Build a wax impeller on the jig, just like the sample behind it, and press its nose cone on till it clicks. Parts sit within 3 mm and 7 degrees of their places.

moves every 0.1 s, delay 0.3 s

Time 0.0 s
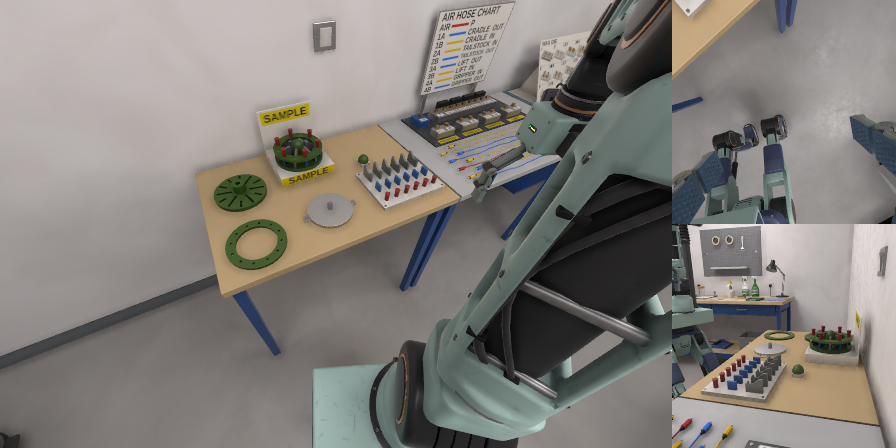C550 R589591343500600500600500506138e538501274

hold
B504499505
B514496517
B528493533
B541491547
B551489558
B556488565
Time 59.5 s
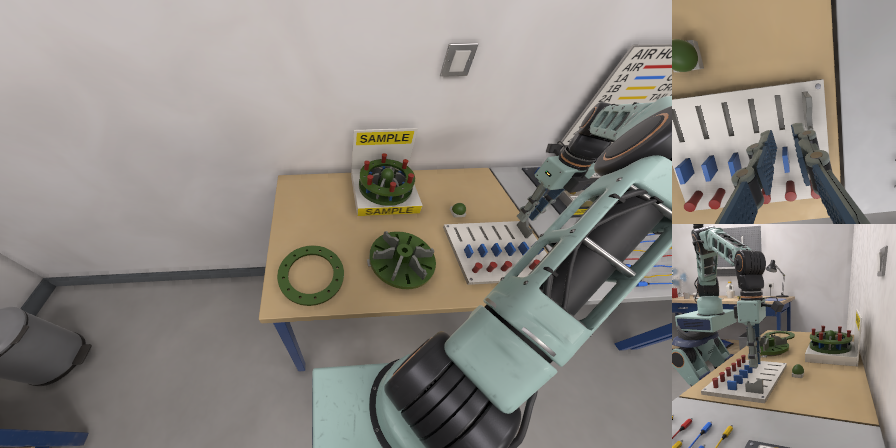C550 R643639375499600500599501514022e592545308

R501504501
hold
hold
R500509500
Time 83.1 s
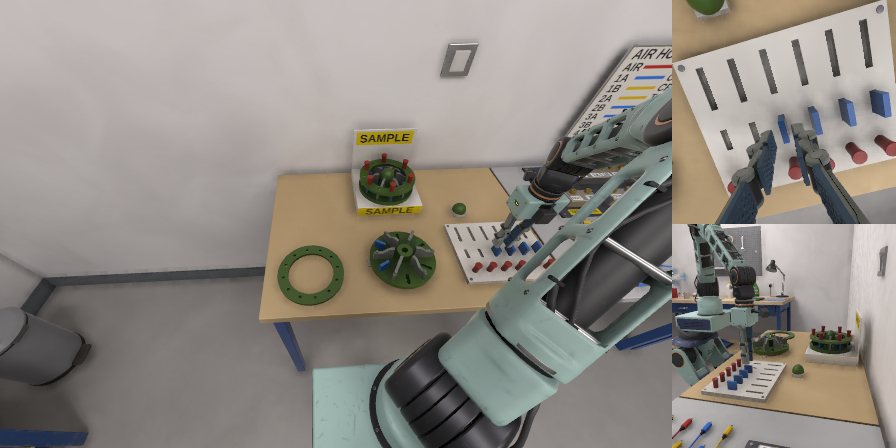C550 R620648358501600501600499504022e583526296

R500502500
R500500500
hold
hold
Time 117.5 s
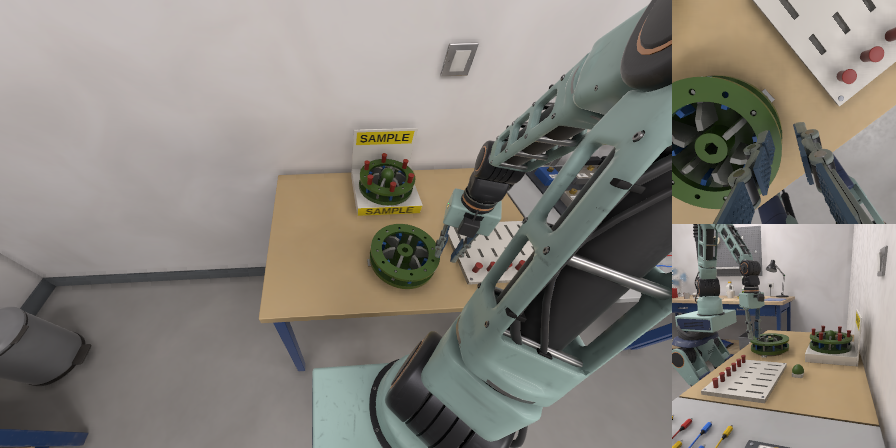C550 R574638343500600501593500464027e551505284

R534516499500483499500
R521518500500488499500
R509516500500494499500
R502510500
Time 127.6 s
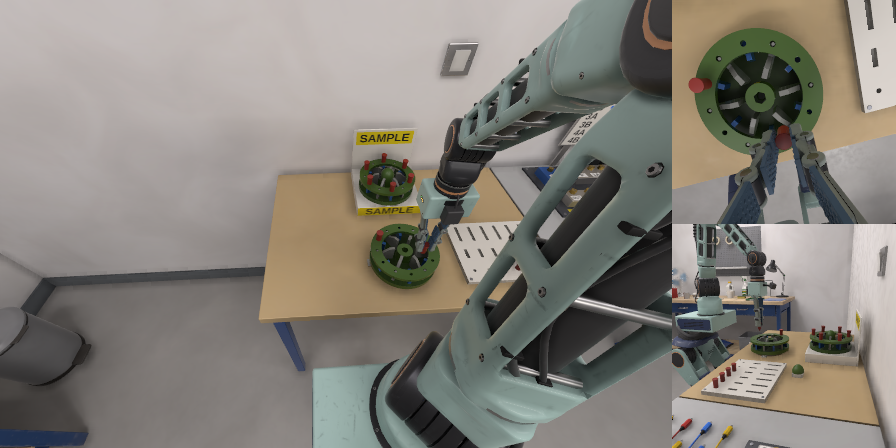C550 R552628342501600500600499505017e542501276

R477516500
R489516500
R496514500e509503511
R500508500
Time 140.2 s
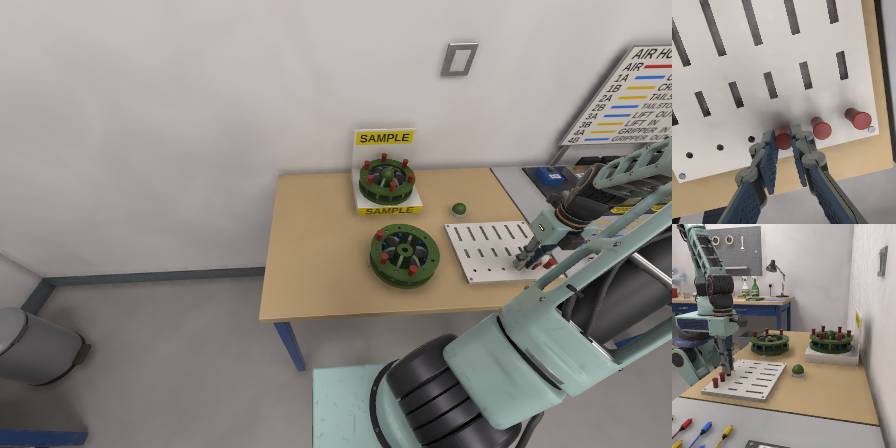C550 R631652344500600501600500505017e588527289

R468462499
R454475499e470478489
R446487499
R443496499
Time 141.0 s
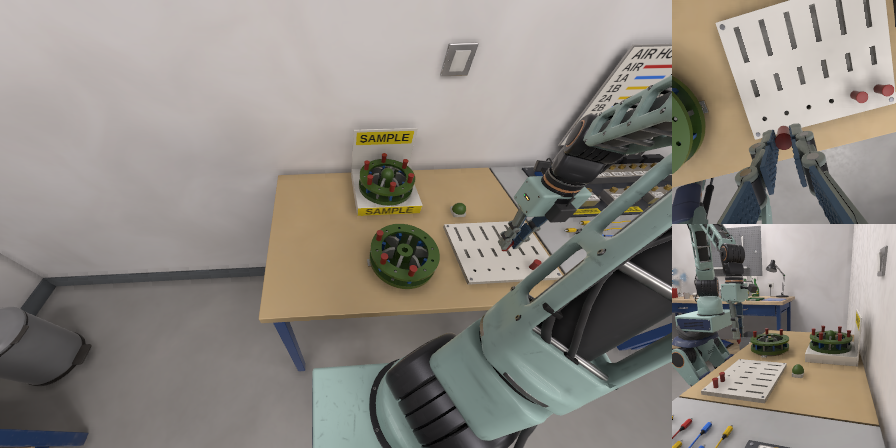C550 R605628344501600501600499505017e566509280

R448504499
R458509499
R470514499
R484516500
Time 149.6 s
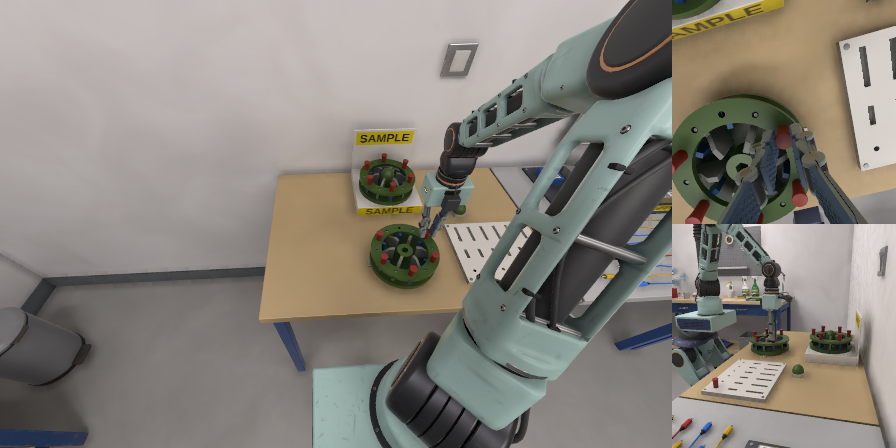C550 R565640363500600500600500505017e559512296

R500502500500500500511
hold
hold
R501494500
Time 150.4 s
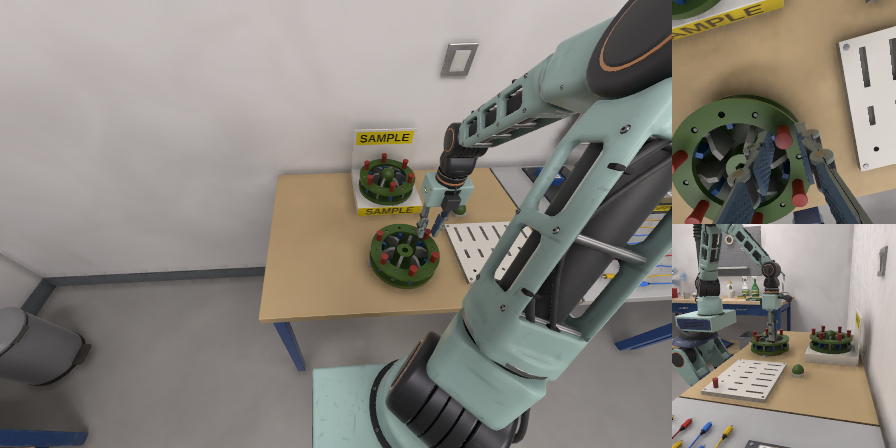C550 R565639363501600501600499505028e559512296

R548494491
R556498489
R559500488
R560500488
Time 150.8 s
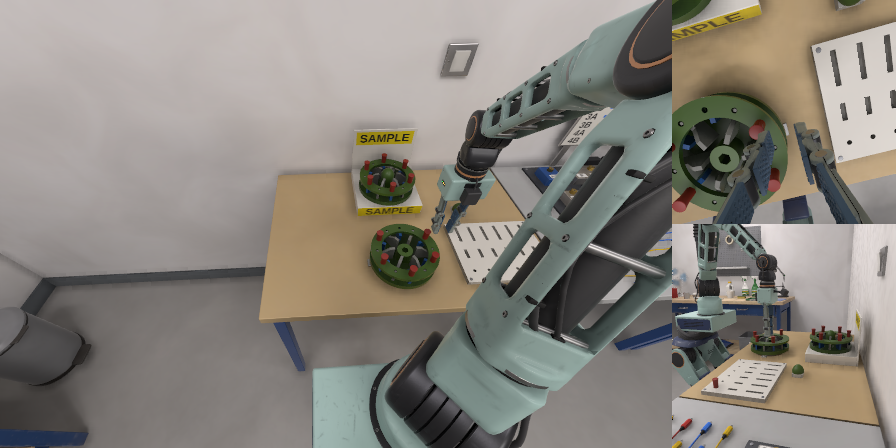C550 R576633361501600501600499505028e560510291

R560500488e526511494
R559500489
R559500489
R559500488
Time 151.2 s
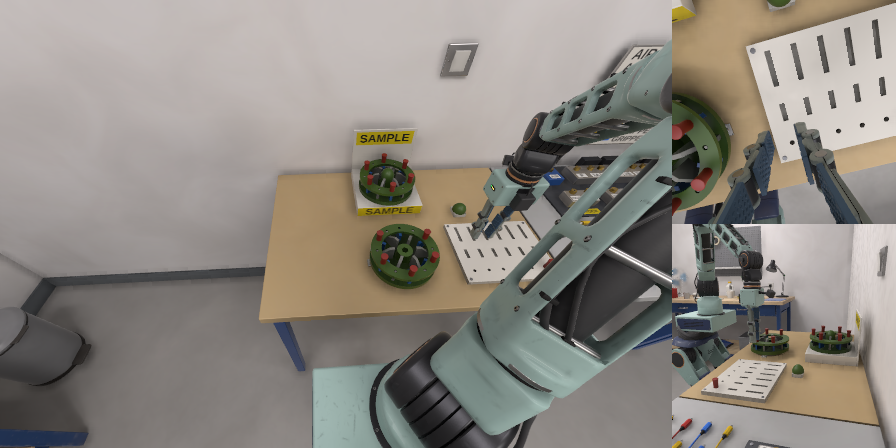C550 R601633355500600501600500505028e569513289

R559501488
R559504488
R557510489
R546518491
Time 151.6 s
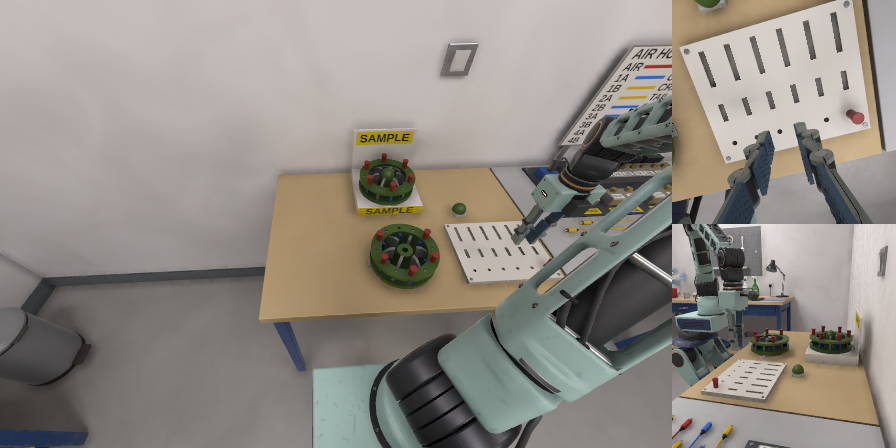C550 R627633350500600501600500505028e580519287

R532527494500501500500
R517527497
R506520500e509510500
R501512500
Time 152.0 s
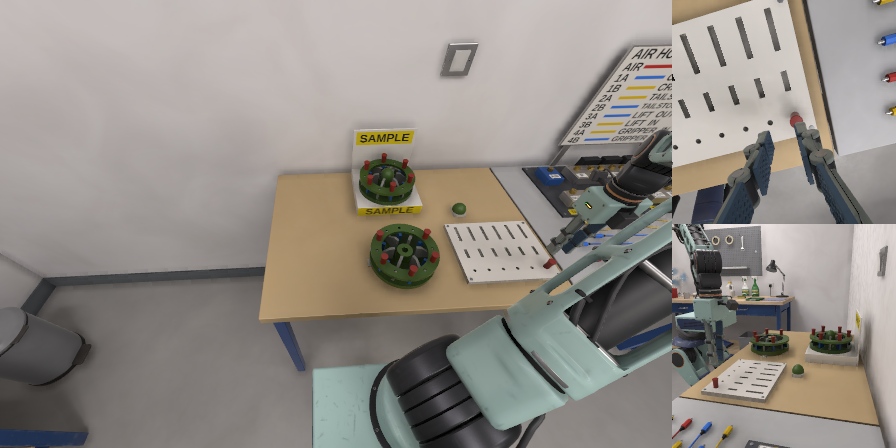C550 R649638345500600500600500505028e592529287

hold
hold
R500500500
hold
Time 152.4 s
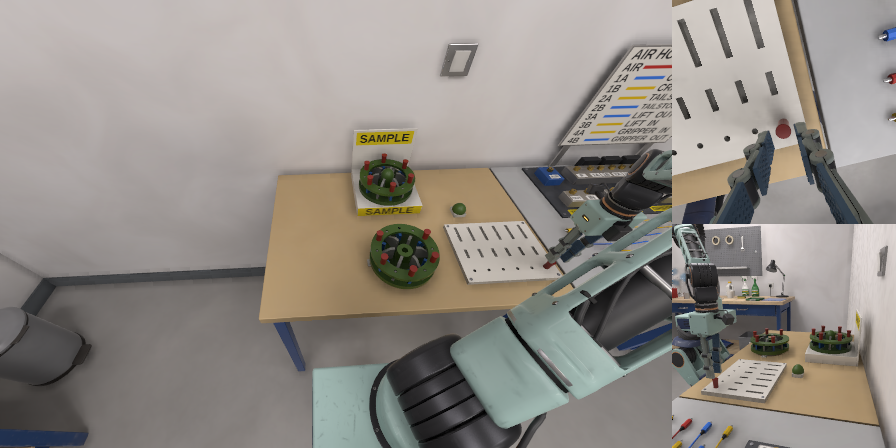C550 R652647344500600500600500504028e597536288

hold
R499509500
R499517500
R500517500
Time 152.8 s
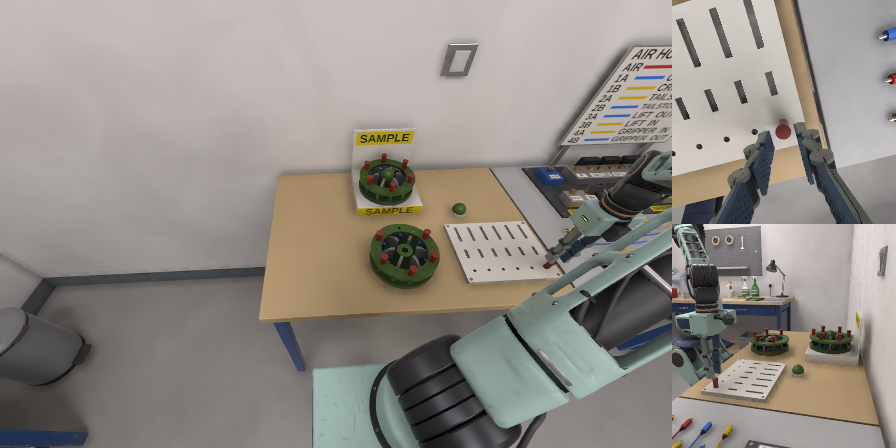C550 R652647344500600501600500504028e597536288

R500511500500500500472
R500506500
hold
hold
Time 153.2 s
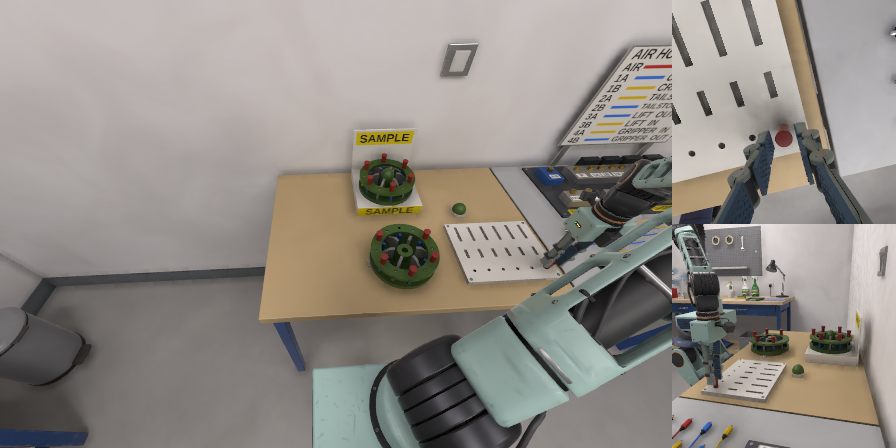C550 R652652344500600501600500504028e599538289

hold
hold
R500498500
R500488500
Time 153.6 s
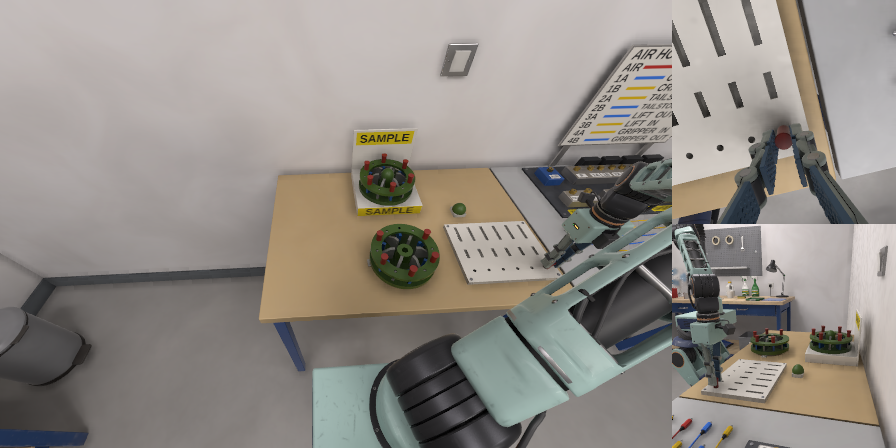C550 R652653345500600501600500504017e599539289

R500475500
R496460501
R489451503500500500500
R474456506
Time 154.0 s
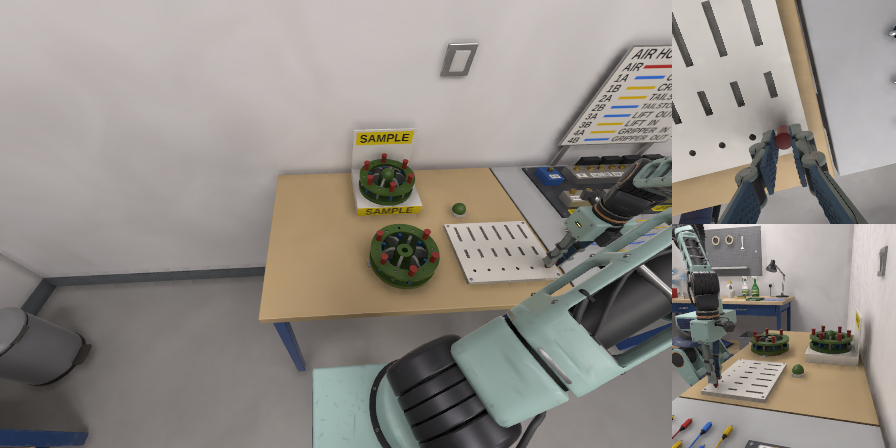C550 R652650344500600501600500504017e598538289

R459468510
R449481514
R444492515e475481500
R441499515
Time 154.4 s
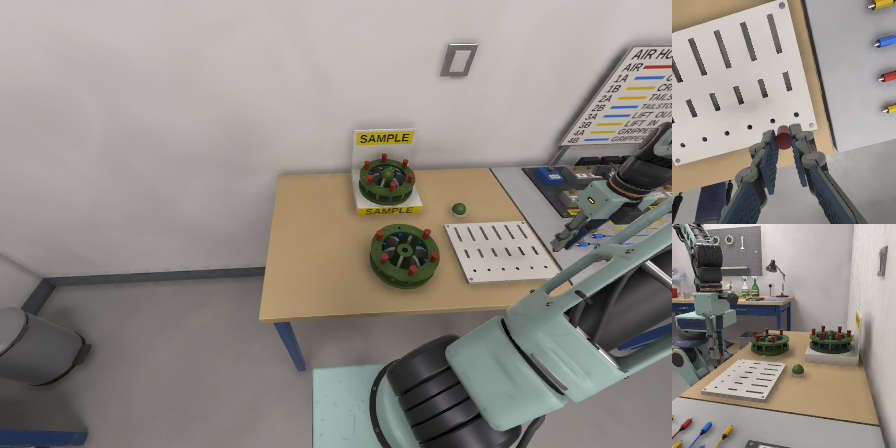C550 R644632346501600501600499504017e591528286

R441500514
R441500515
R441500515
R442500515
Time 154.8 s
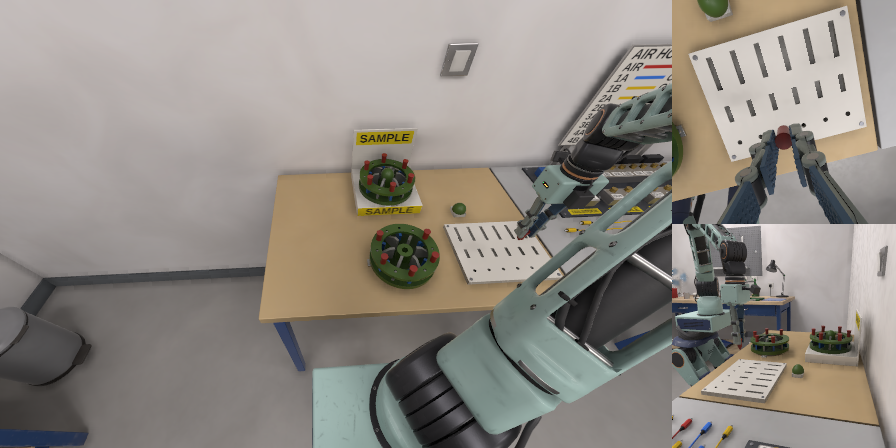C550 R620628353501600501600499504017e578518286

R442500514
R442500514
R441500515
R442500515e485498508
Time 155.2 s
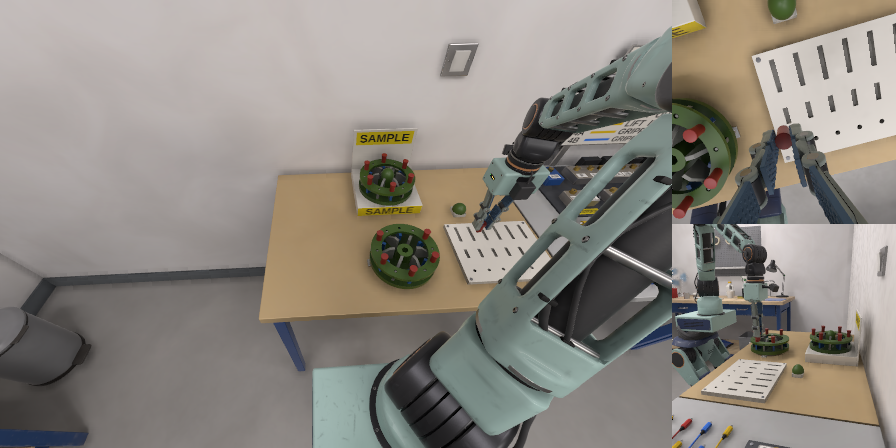C550 R594628360501600501600499504017e567513289

R441501515
R444503514
R450506513
R462511510
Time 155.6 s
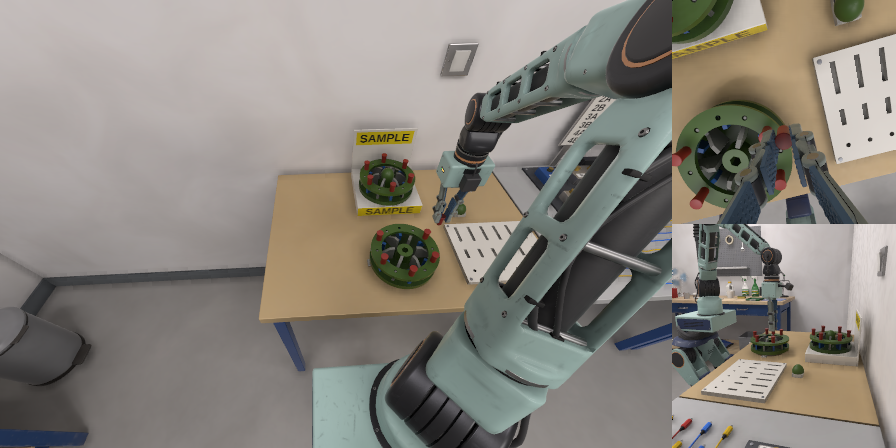C550 R568628367501600501600499504017e559510292

R475515506
R488517503
R497515501
hold
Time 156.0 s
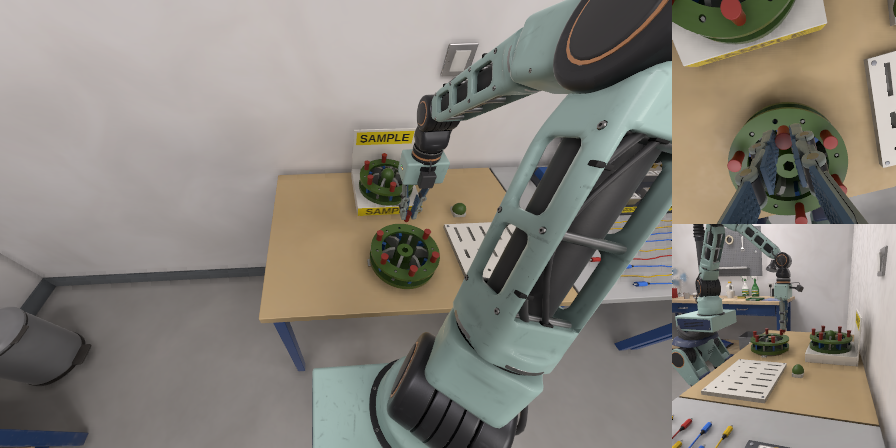C550 R549631372500600500600500504017e553511298

R501502500
hold
hold
R500505500
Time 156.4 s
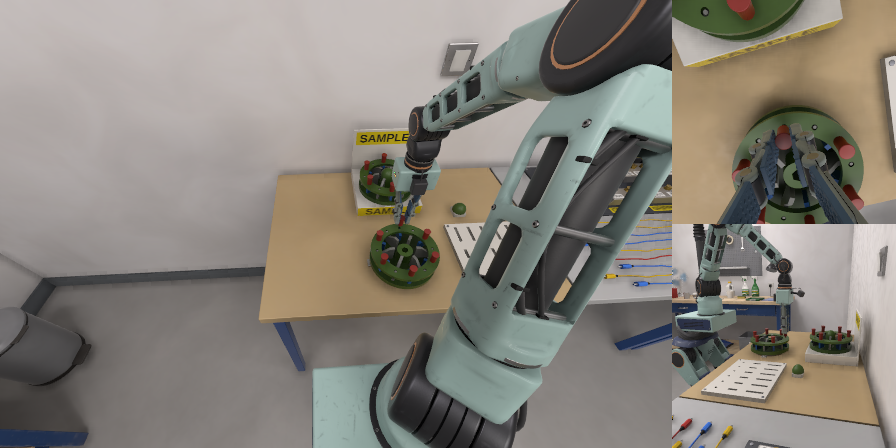C550 R547636372500600501600500504017e553513302

R500510500
R500511500
R500509499
hold
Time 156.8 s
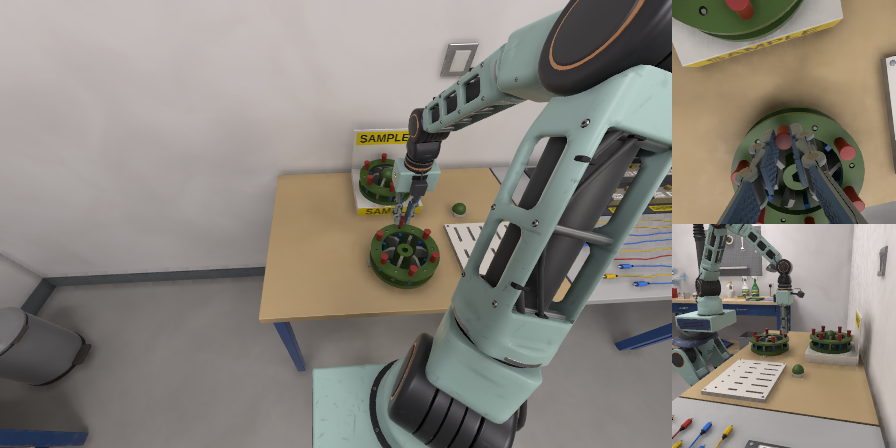C550 R547638372500600501600500504017e554514302

R500502500
hold
hold
R500501500500500500515
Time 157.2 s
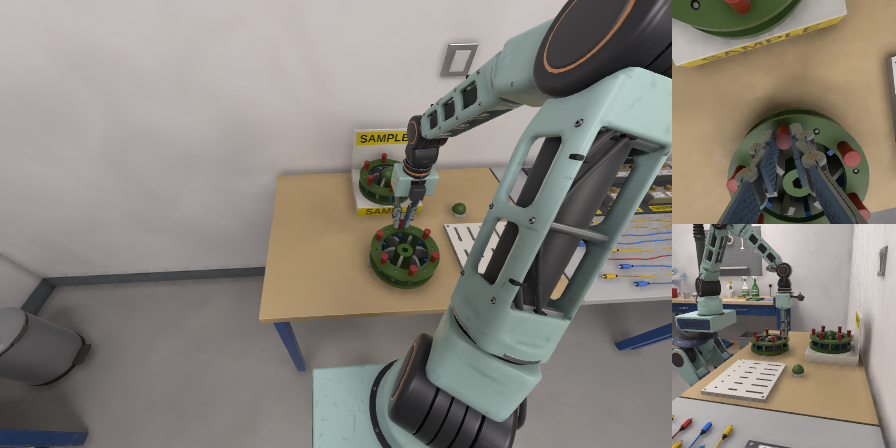C550 R547641372500600501600500504017e554515304

R500501500500500500511
hold
hold
R500495500500500500528
R500486500
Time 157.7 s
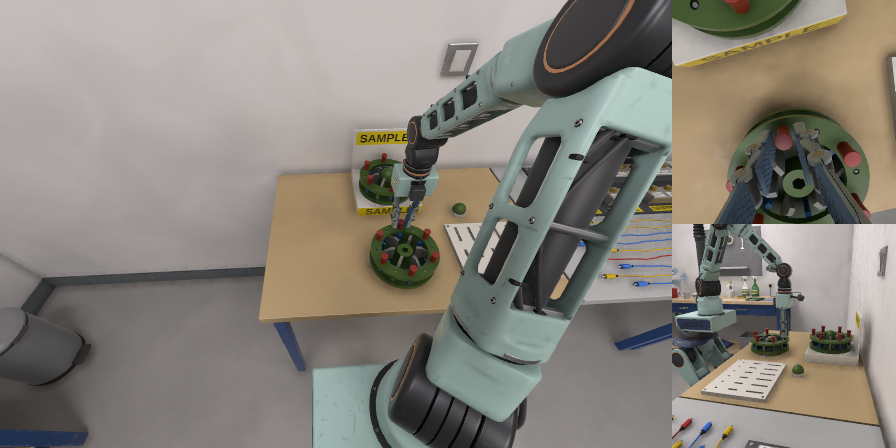C550 R547641372500600501600500504028e554515304

R507481504500498500500
R519484510500496500500
R533490518500493501500
R546495524500490500500e527515510
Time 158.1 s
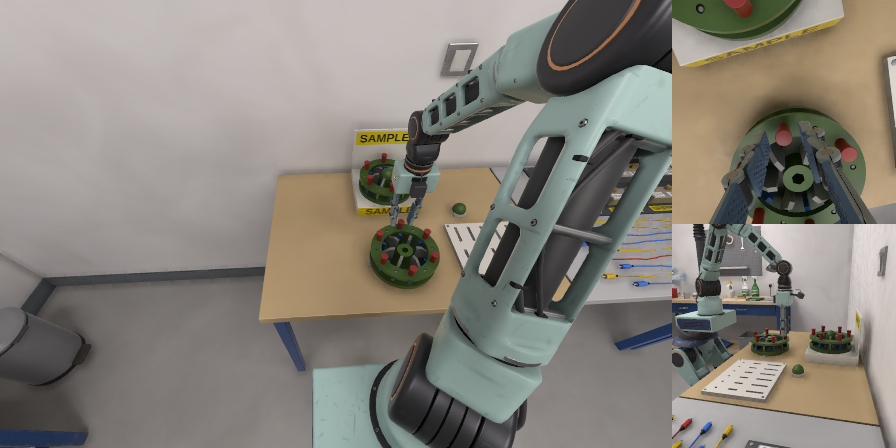C550 R548637372500600501600500505043e554514302

R553498528500487500500
R555499529500486500500
R556500529500486499500
R555501529501486499500
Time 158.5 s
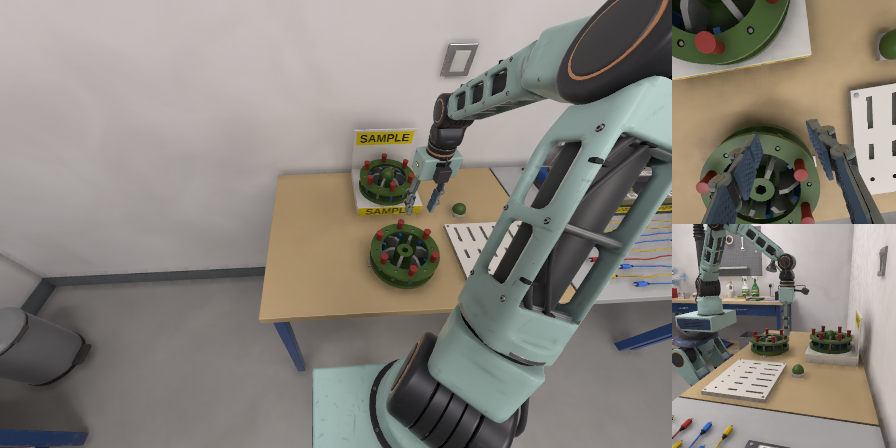C550 R564633380500600501599500517056e560517303

R554503528501486499500
R553507528501487499500
R545515524501489499500
R532524517500491499500
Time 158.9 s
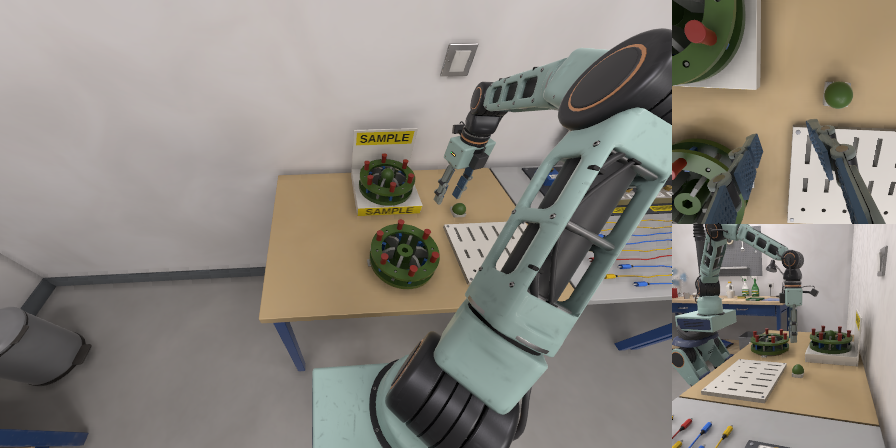C550 R588633393499600501593500538056e573529311

R518527510500494499500
R506522505501497499500
R501512502
R499505500
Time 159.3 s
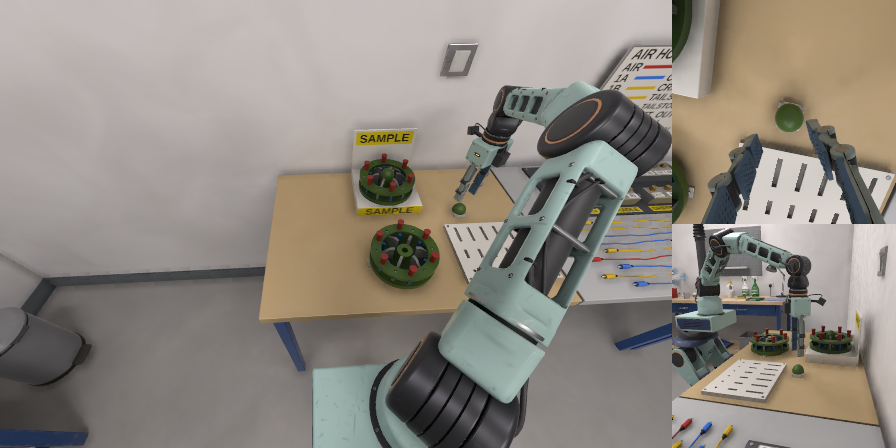C550 R605641401499600500586501551056e581545319

hold
hold
hold
R500510500
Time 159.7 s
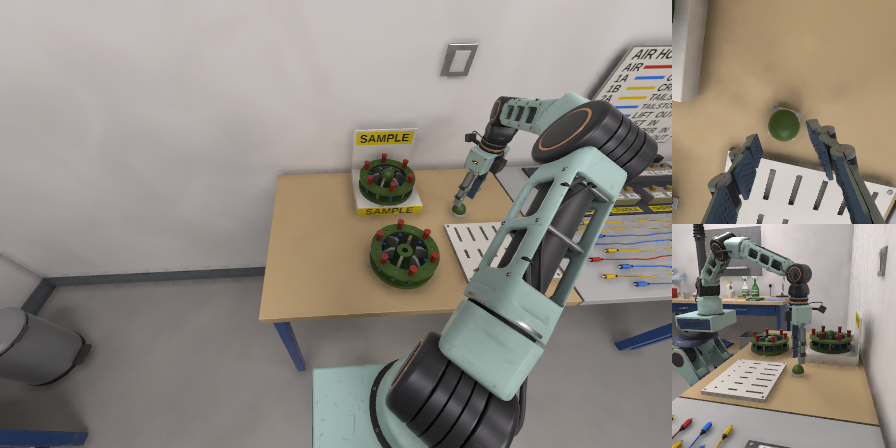C550 R606646401500600501585500553056e582549321

R500520499
R500521499
R500514500500500500472
R500506500
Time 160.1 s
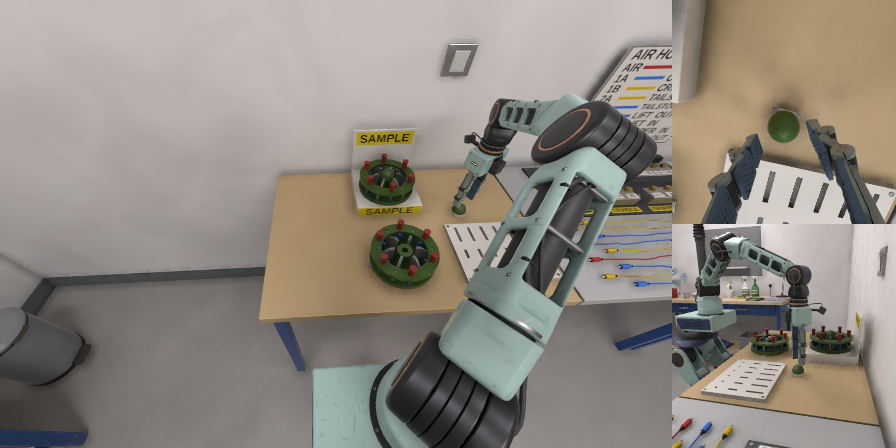C550 R606648402500600501585500553056e582549321

hold
R500500500
hold
hold
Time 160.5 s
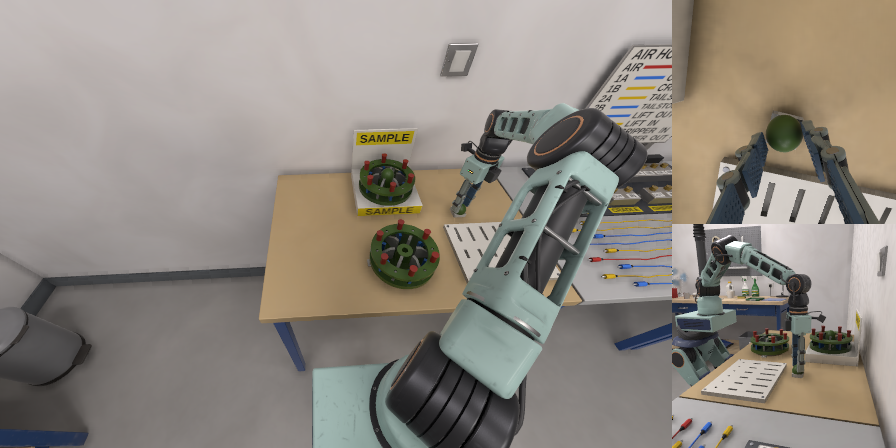C550 R606654401500600500585500553039e583552322

R500498500
R500489500e501496496
R500476500e501492494
R499460499
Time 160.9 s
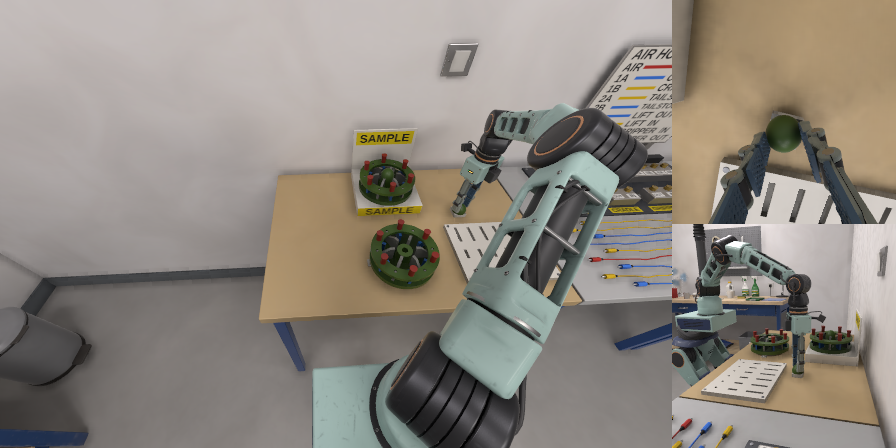C550 R606654401500600501585500553038e583552322

R496450496
R485451487
R474462477
R463474468
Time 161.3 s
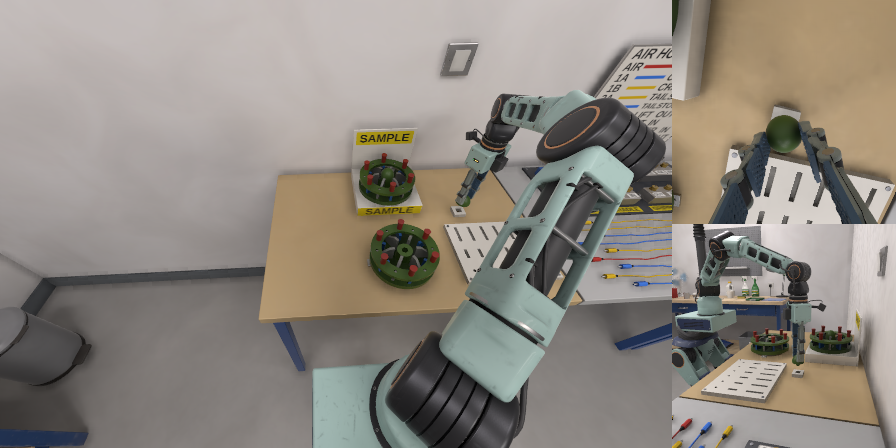C550 R606641401500600501585499553038e582548320

R456487462
R453496459
R453499459
R453500459
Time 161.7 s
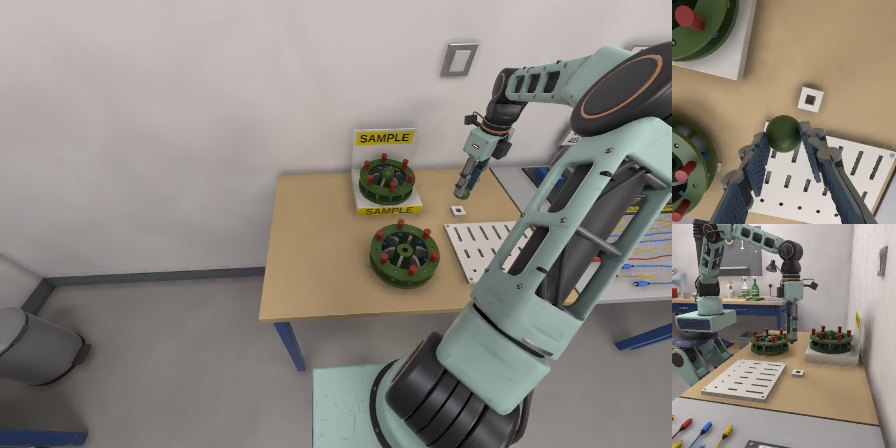C550 R593626391501600501585499553038e577531310

R453500459e477475472
R453501460
R454502461
R458504464
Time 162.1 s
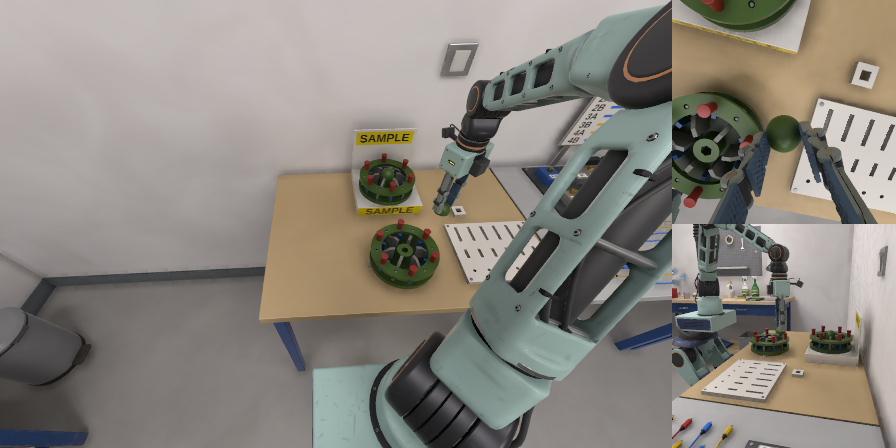C550 R573626373501600501585498553038e566515296

R464508469
R475515479
R486519489
R495519496
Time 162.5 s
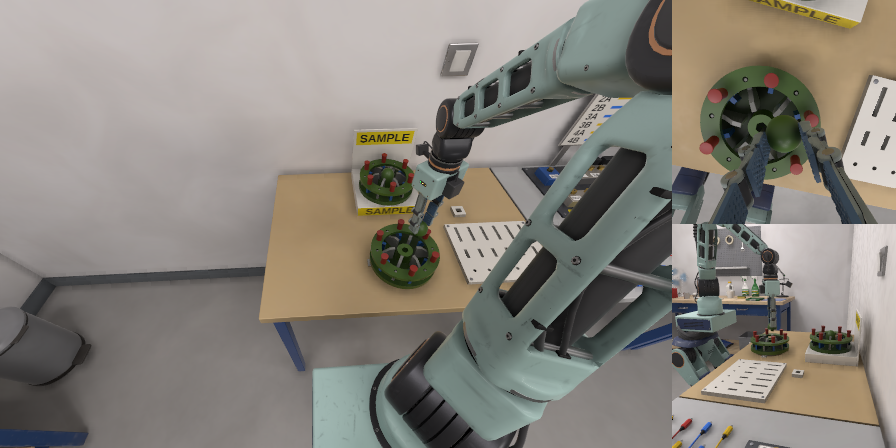C550 R554627357501600501585499553038e554506286

R499515499
R500509500
hold
hold
